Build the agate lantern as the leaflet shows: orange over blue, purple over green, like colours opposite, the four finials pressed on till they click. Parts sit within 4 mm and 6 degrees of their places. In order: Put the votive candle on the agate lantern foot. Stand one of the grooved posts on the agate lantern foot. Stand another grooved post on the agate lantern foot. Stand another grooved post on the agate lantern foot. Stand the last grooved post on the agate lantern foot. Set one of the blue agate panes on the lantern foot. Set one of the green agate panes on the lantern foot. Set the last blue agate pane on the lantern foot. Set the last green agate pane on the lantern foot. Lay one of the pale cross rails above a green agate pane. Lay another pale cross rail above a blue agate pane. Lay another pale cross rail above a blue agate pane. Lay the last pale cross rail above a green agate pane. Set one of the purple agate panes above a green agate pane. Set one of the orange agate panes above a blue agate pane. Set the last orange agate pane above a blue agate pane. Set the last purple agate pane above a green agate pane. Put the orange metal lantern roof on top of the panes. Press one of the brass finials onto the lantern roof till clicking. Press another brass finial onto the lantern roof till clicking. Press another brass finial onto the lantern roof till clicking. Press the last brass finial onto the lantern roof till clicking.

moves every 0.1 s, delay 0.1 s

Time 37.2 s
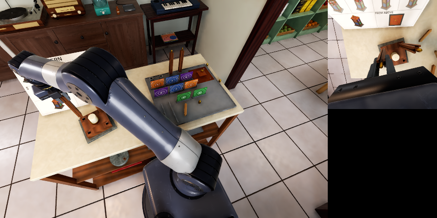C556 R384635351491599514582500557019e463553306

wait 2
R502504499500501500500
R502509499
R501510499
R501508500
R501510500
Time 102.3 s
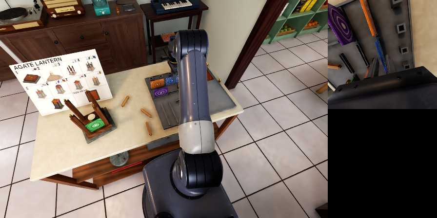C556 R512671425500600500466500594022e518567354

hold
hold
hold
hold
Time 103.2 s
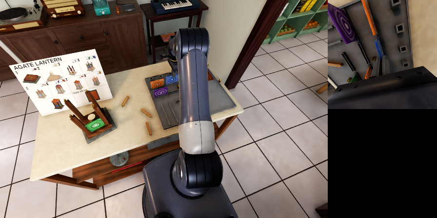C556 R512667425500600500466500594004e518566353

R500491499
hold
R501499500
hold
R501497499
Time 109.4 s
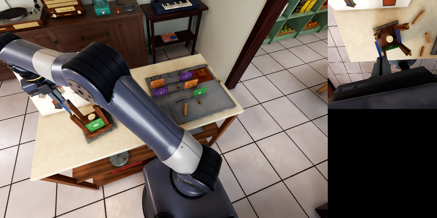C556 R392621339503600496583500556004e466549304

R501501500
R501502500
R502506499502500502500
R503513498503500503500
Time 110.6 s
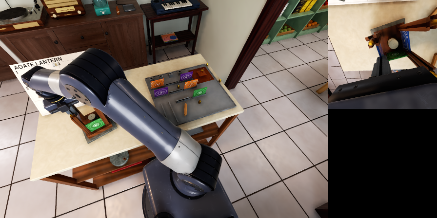C556 R393649339500600500583500556004e463553305

R502531499
R502524499
R501516500
R501510500
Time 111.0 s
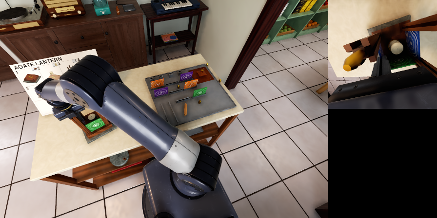C556 R393662339500600500583500556004e459558307

hold
hold
R501500499500500500515
hold
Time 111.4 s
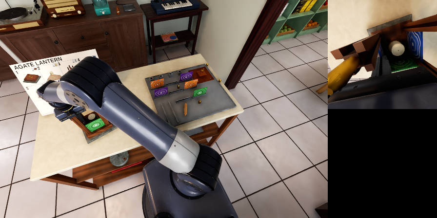C556 R393663339500600500583500556004e458560307

hold
hold
R501497500
R501489500
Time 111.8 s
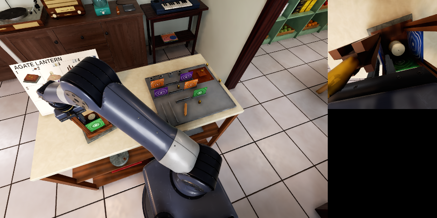C556 R393664339500600500583500556019e458560307

R501480500
R502470500
R502462500
R502456500
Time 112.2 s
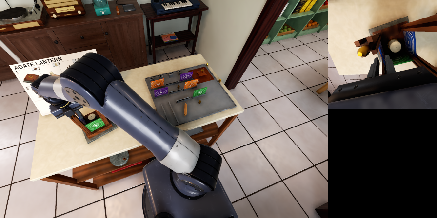C556 R393654339500600500583500556019e460556306

R504451500500500500503
R509448502500499500500
R513446504500497500500
R520450506500495500500
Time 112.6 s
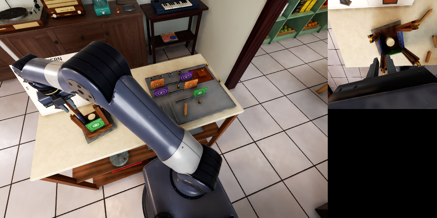C556 R395633339500600500582500557022e467549304

R527453509500494500500
R535460512500492500500
R542469515500491499500
R548479517500490499500
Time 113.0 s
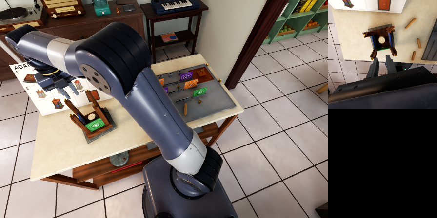C556 R407614344499600500576500565022e478540302

R550488518500489500500
R552495518500488500500
R551501518500488499500
R552506518500488499500
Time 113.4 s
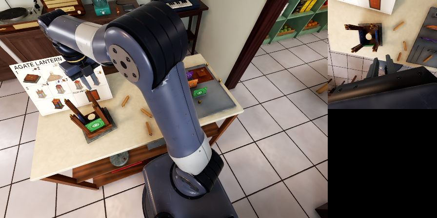C556 R428610352499600500564501577022e492532301

R552510518501488500500
R550513518501489500500
R551515518500489499500
R549517518500489499500
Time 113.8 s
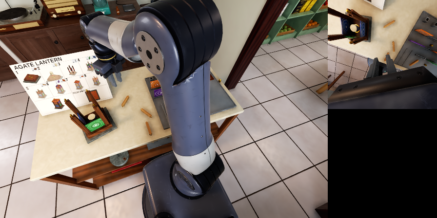C556 R450615360499600500549500587022e502528300

R548518517501489499500
R549520517501489499500
R548520517500489500500
R549520517500489500500
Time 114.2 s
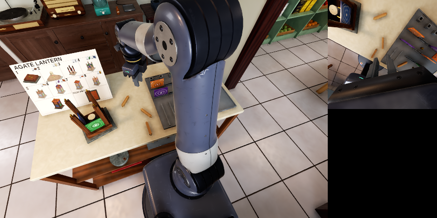C556 R471624368500600500534500594022e508527301

R549520517500489499500
R548519517501489499500
R548519518501489499500
R549520517500489499500
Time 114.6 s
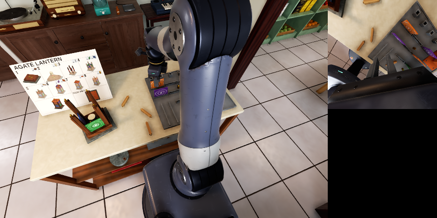C556 R492632376500600500518500598022e513528307

R548520517500489499500
R549520517501489500500
R548520518501489500500
R547520517500489499500
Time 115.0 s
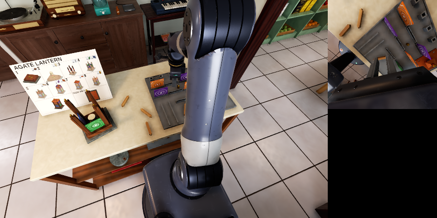C556 R512641383499600500501500600022e519531315

R548521517500489499500
R548520517501489499500
R547520517501489499500
R548521517500489499500
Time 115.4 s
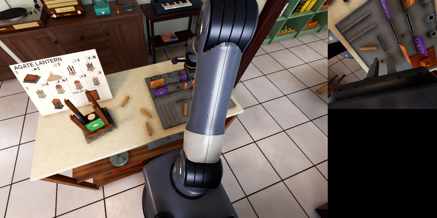C556 R533650391500600500484500599022e527537325

R545521516500490500500
R540520514501491500500
R532517511501493499500
R521512507500495499500
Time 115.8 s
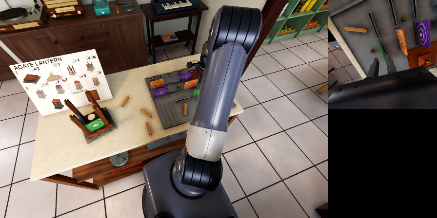C556 R551659398499600500470500595022e536545334

R512508504
R504503501501499500500
R501500500
hold
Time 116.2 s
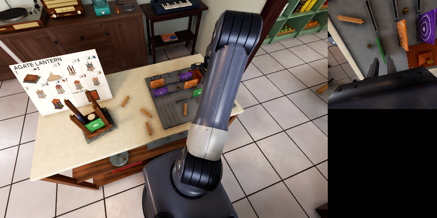C556 R555663399500600500467500594022e540548337

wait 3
R499499499
R498500499
hold
hold
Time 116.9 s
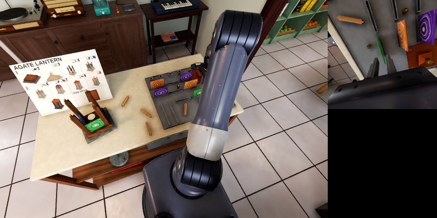C556 R555663399500600500467500594022e539548337

R500499499
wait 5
R500509499
R500517499499500500500
R500519499
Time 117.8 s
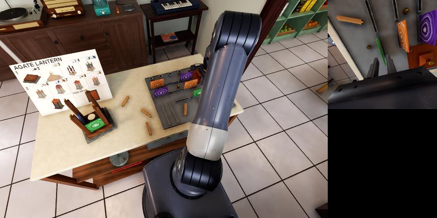C556 R555665399500600500467500594022e539549338

R500515500
R499510499
R500504499
R500501499
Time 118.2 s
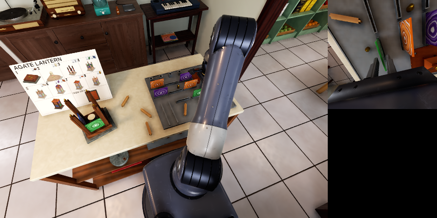C556 R555671399500600499467501594022e540553341

hold
R500500499500500500478
hold
hold
hold
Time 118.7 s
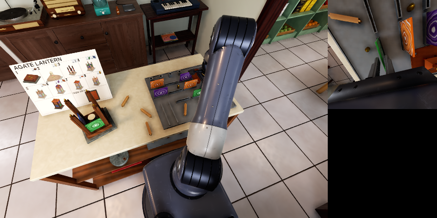C556 R555671399500600499467501594011e540553341

hold
hold
R500498499
R500491499
R500483499
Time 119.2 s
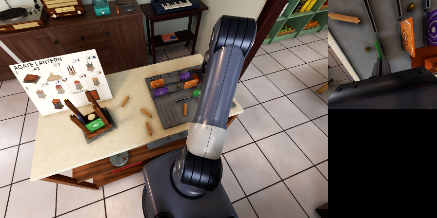C556 R555671399500600499467501594004e540553341

R500482499
R500485499
R500492500
hold
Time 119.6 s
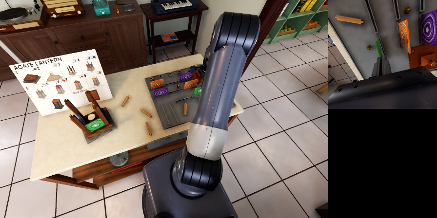C556 R555665399500600499467501594004e540549338

hold
R500499499
R499498499
R494494497500499500500
R486489496
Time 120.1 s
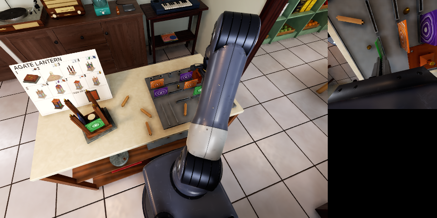C556 R555664399500600499467501594004e539549338

R472483493500499499500
R460478490500498499500
R454477487501498500500
R451478487500498501500
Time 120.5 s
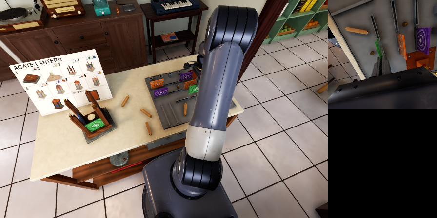C556 R544658397501600499465501594004e533544333

R451479487500498500500
R451479487500498500500
R450479487500497500500
R451479487
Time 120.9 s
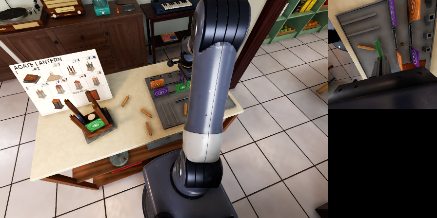C556 R523649391501600500462500592004e523537325

R451480487500498500500
R451480487500498501500
R452481487500497501500
R452481488500497500500
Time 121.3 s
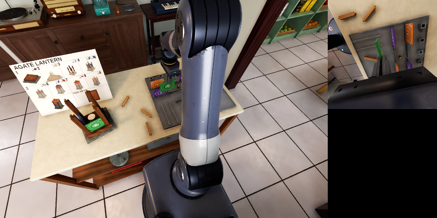C556 R501640386502600500459500591004e515533317

R451480488500498500500
R451480488500498500500
R452481487500498500500
R451481487500498501500
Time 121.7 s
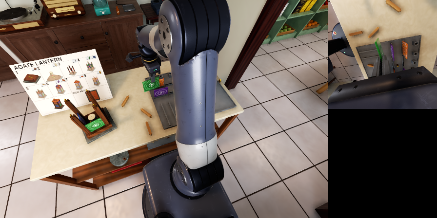C556 R480632380503600501455501589004e508531312

R451481487500498501500
R451481488500497500500
R451481488
R452482487500498500500
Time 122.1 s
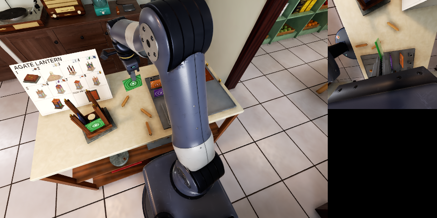C556 R458624375503600501452500588004e501532310

R451482487500498501500
R451482487500497501500
R451483487500497500500
R451484487500498500500
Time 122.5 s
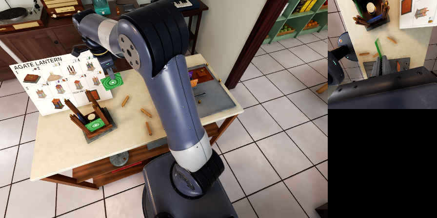C556 R437616369503600502449500586004e492535309

R450486487500498500500
R450487487500498500500
R451491487501498500500
R452495488501497501500
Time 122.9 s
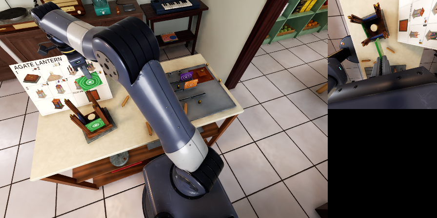C556 R415610364504600502447501585004e479542311

R460503490
R470511492
R485513496500499500500
R496510498
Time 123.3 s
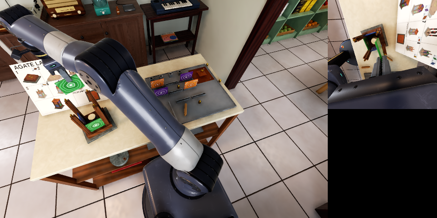C556 R397611359504600503444500583004e467553312

R501505499
hold
hold
R501499500
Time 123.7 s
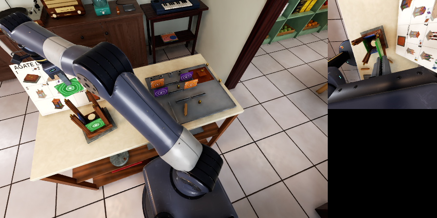C556 R396615359504600503444500583004e465554312

hold
hold
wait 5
R503498499
hold
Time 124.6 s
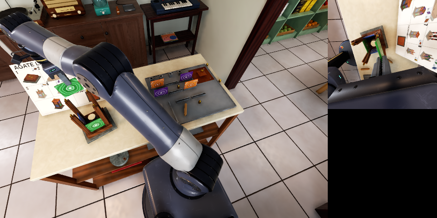C556 R396615359504600503444500583004e465554312

hold
R502499500
hold
hold
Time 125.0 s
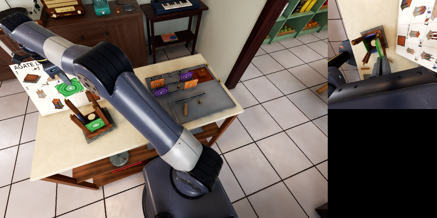C556 R396615359504600503444500583004e466554312

R501501499
R502504499
R502509499500501500500
R502511499
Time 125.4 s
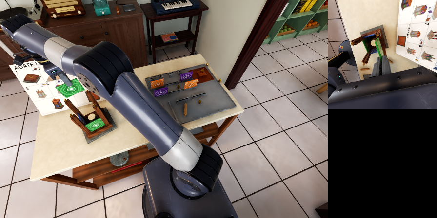C556 R396616359504600503444500583004e466554312

R501509499
R501505499
R501503499
R500502499
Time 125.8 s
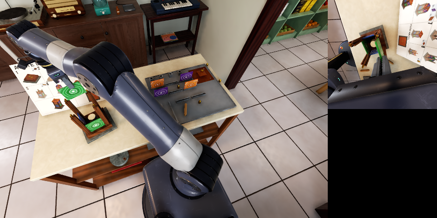C556 R396620359504600503444500583004e466554312

R500502499
R501503499500500501500
R503507500499500502500
R504512501497500503500
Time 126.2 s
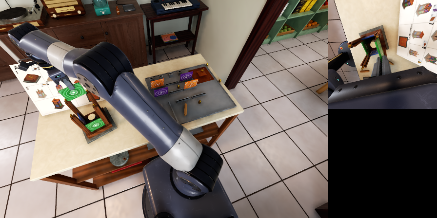C556 R396622359503600502444500583004e465554312

R503520501497500503500
R502527501
R502533500500500501500
R502536499
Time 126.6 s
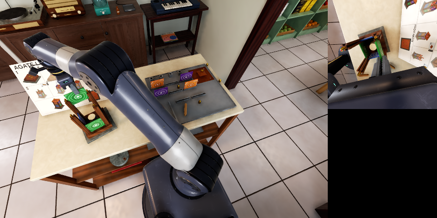C556 R397632359500600499444501583004e466555314

R501536499
R501536500
R501537500
R501535500
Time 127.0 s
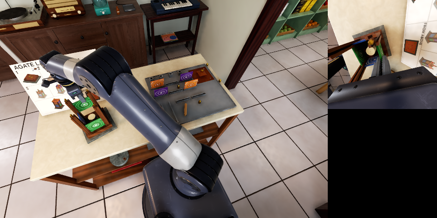C556 R397649359500600499444501583004e463559316

R502531499
R502524499
R501517499
R501510500
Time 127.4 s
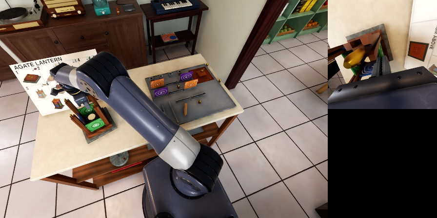C556 R397661359500600499444500583004e460564318

R501504500
hold
hold
R502499499500500500515
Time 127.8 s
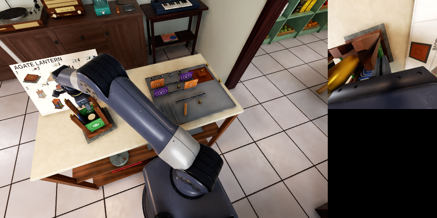C556 R397663359500600499444501583004e460565318

hold
R501499500
hold
R501494499
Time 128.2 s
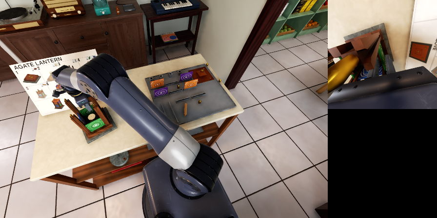C556 R397663359500600499444501583019e460565318

R501484499
R501474499
R501466499
R502459500
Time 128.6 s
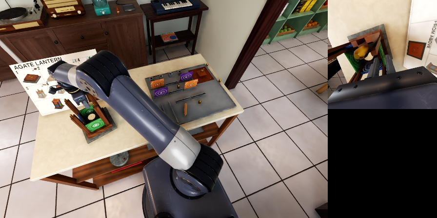C556 R397656359500600499444501583019e461563317

R502453500
R503449501500499500509
R504447501500498500500
R508448504500497500500
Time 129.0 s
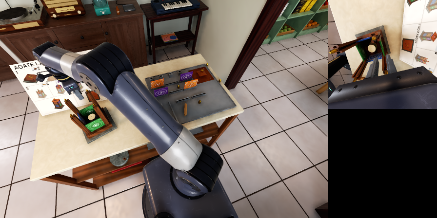C556 R397636359500600499443500582027e465556315

R511454507500496500500
R516469511500493500500
R521489514500491500500
R525511518500489500500
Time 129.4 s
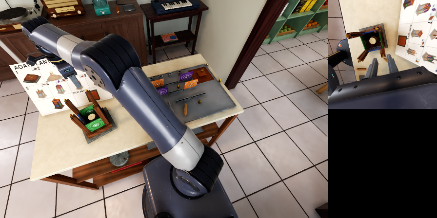C556 R402619363500600500437500577028e470551314

R527529520500488500500
R528539520500488500500
R528542520501488500500
R527543520501488500500
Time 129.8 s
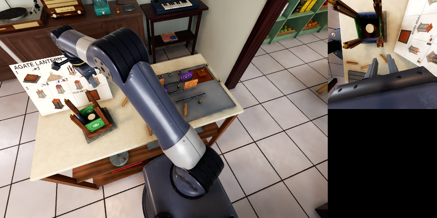C556 R413632372500600499424500565028e475550318

R528543520501488500500
R528543520501488500500
R528543520501488500500
R527543519500488500500
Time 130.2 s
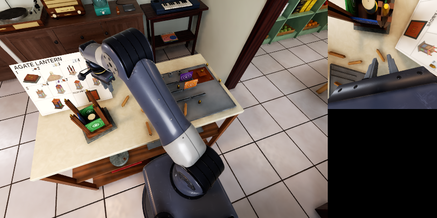C556 R425652381500600500413500550028e476553325

R526543518500489500500
R522542516501491500500
R516537512501493500500
R511528507500495501500
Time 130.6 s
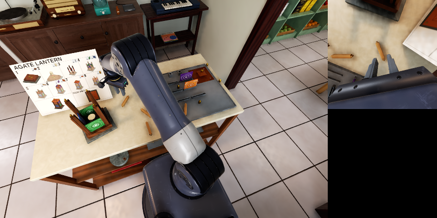C556 R434670388500600500407500536028e477561334

R506519503
R503510500501499500500
hold
hold
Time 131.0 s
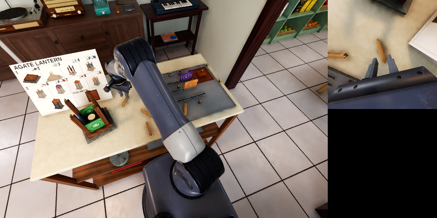C556 R437678390500600500405500533028e477566337

hold
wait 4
R501505499
R501511499500501500500
R501516499
